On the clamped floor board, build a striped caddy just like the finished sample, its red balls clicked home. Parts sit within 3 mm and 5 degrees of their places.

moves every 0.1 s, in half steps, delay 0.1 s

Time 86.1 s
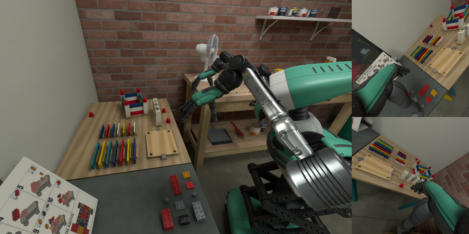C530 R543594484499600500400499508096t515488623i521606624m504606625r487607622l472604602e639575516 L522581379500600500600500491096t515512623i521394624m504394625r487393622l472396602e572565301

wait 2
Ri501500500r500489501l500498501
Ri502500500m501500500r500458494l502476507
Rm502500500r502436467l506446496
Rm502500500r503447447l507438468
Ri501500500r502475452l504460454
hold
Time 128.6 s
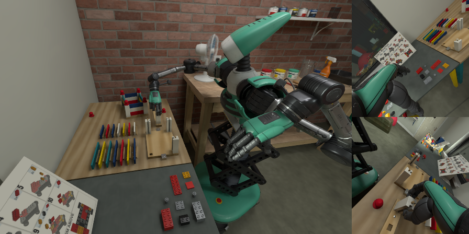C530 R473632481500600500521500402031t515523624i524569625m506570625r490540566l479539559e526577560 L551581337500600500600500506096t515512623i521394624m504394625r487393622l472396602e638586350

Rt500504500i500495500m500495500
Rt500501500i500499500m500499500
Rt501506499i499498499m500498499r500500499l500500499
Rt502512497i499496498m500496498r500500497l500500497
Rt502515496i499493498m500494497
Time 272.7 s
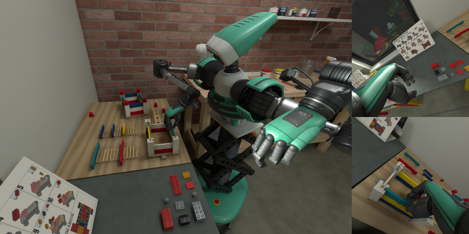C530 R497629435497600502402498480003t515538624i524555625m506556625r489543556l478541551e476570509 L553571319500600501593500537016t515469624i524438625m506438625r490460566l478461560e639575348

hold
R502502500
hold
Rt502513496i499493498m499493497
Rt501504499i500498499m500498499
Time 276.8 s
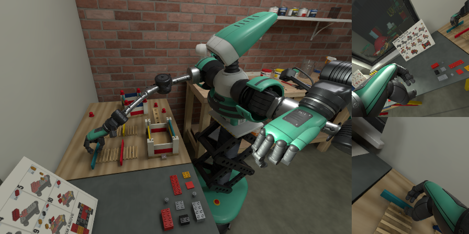C530 R402644400481598495404480479016t515531625i524562626m506562626r490540566l479539559e482584478 L553571319500600501593500537016t515469624i524438625m506438625r490460566l478461560e639575348

R502516500t500506500i500494500m500494500
R502508500i500494500
R500502500t500506500i500493500m500494500
Rt500504500i500493500m500494500
Rt500504499i499497499m500498499
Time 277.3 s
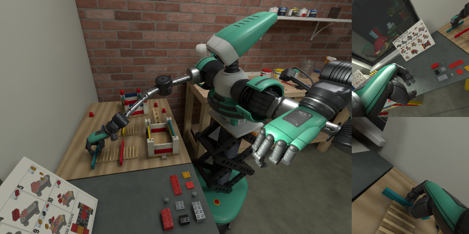C530 R402647400480598495405479479005t515536625i525556626m506556626r490540566l479539559e483586477 L553571319499600501593500537016t515469624i524438625m506438625r490460566l478461560e639575348

Rt501511496i498495497m500496497r500500499l500500499
Rt502518493i497493496m499494496r500500497l500500497
Rt502520492i498492495m499493496
Rt502520493i498490496m499491497r500500497
Rt502518493i498489496m500491496r500500497l501501498
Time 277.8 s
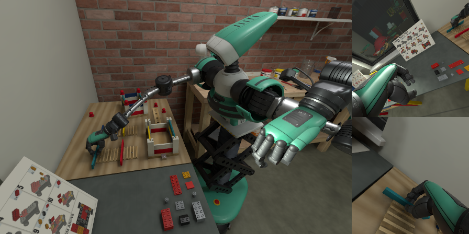C530 R402647400480598495405479479002t515538624i524556626m506556625r490540563l479539557e483586477 L553571319499600501593500537016t515469624i524438625m506438625r490460566l478461560e639575348

R500496500l501501498
R502476502r500500497l501501498
R510454503r500501497l500500498
R532438513500500498500e476456549
R559436525501500496500t502519493r500501497l500500498e473448571
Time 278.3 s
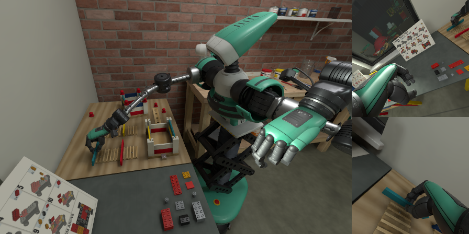C530 R406639402480598495405479479002t515537624i524555626m507555625r490541559l479540554e480581483 L553571319500600501593500537016t515469624i524438625m506438625r490460566l478461560e639575348

R581446537503500494500e477454582
R595460541503500492500e484464578
R601466542501500492500r500501499l500501499e491470573
R601468544501500492500e496474566
R601466544503500492500e500476555
